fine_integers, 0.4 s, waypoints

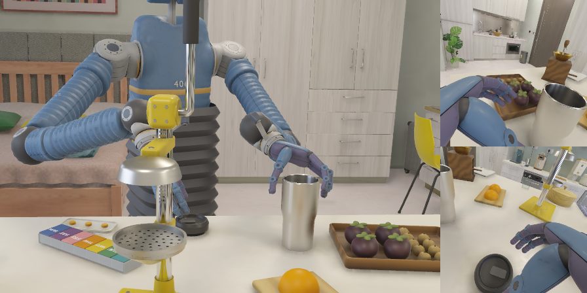R 900 -320 71, 19 42 -89, 91 -41 0, 103, tips 15 -17 141, 23 100 142, 6 100 142, -10 101 137. L 1009 -77 106, 71 -39 -59, -53 -85 -8, 103, tips 15 17 141, 23 -100 142, 6 -100 142, -10 -101 137. Camera 1976 -767 461, -87 44 -22, 44 90 2
89960,-31974,7062,-23736,-15404,-5745,10268,1527,-1734,14110,2295,10020,14222,598,10049,14207,-1048,10094,13739,100892,-7700,10643,25319,-7812,13181,10266,1530,1743,14114,2297,-10005,14217,597,-10040,14204,-1047,-10095,13739

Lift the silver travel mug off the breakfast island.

90740,-30385,3303,-24691,-16057,-4106,9252,1535,-1372,14099,2293,9653,14223,597,9633,14209,-1048,9694,13739,106242,-11595,6029,24723,-7850,14114,9137,1540,1224,14098,2295,-9667,14216,595,-9694,14206,-1045,-9750,13739
